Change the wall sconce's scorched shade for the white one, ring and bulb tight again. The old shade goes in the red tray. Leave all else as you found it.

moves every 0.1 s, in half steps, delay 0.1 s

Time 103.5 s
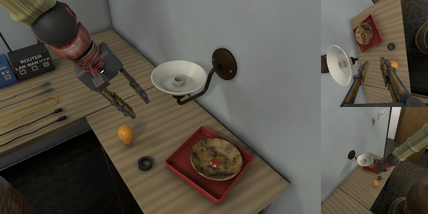C543 R478614374541590515419544460044e408466320

R501544477489486521500
R503542477489486519500e563520531
R505542478489486519500e556530522
R505544478491484522500
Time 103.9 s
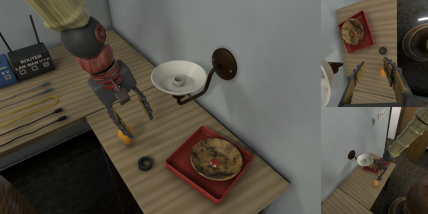C543 R479625369525596510419526448060e423466329

R508552477490480524500
R507568475489480526500
R507576479491484520500
R503572484493490512500
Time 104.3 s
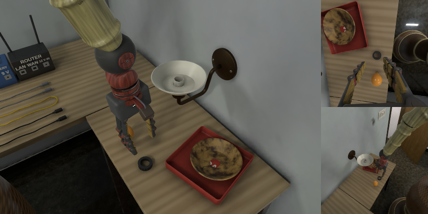C543 R481638364506600503423507436060e438475333

R499556491496496505500
R499532497
R497512497
hold
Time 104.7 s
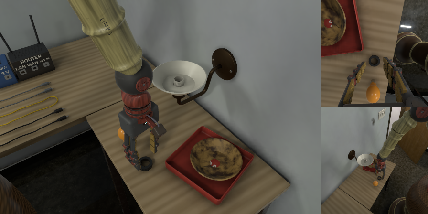C543 R481652362500600500426500433060e447485338

hold
hold
R500514500
R499530502
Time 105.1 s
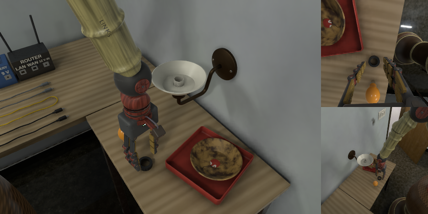C543 R481652362500600500426500433060e447485338

R497534501
R498526499
R499514497
hold
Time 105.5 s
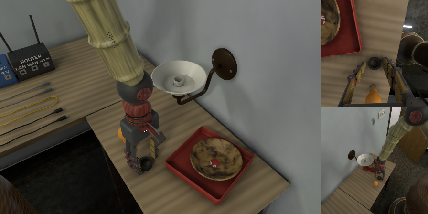C543 R481659362500600500426500433060e451491341

hold
R497496497500500500476
hold
hold
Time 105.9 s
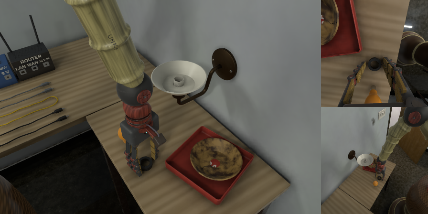C543 R481660362500600500426500433060e451491341

hold
hold
hold
hold
